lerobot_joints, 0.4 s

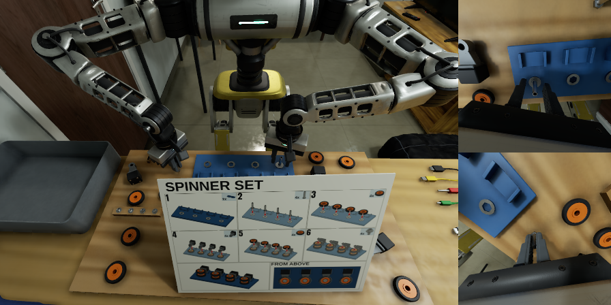R joints 87 62 -118 125 70 -67 8, 321 -240 37, 0 0 -100, 87 -50 0, 8. L joints 79 35 -107 125 -111 76 -104, 301 99 46, 0 0 -100, -30 -95 0, 34. Torso joints 410. Base. Camera 701 -24 593, -62 -6 -78, -5 100 -4
{"right_j1.pos": 87.0, "right_j2.pos": 61.5, "right_j3.pos": -117.5, "right_j4.pos": 125.3, "right_j5.pos": 70.1, "right_j6.pos": -66.9, "right_j7.pos": 8.3, "right_grip.pos": 7, "left_j1.pos": 79.2, "left_j2.pos": 35.1, "left_j3.pos": -107.1, "left_j4.pos": 124.5, "left_j5.pos": -110.9, "left_j6.pos": 76.3, "left_j7.pos": -104.1, "left_grip.pos": 31, "t1.pos": 409.7, "forward.pos": 0.0, "left.pos": 0.0, "turn_left.pos": 0.0}

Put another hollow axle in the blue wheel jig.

{"right_j1.pos": 89.1, "right_j2.pos": 59.3, "right_j3.pos": -117.1, "right_j4.pos": 127.4, "right_j5.pos": 71.7, "right_j6.pos": -68.6, "right_j7.pos": 20.4, "right_grip.pos": 0, "left_j1.pos": 82.4, "left_j2.pos": 35.9, "left_j3.pos": -104.5, "left_j4.pos": 127.0, "left_j5.pos": -106.5, "left_j6.pos": 78.8, "left_j7.pos": -103.9, "left_grip.pos": 31, "t1.pos": 409.6, "forward.pos": 0.0, "left.pos": 0.0, "turn_left.pos": 0.0}
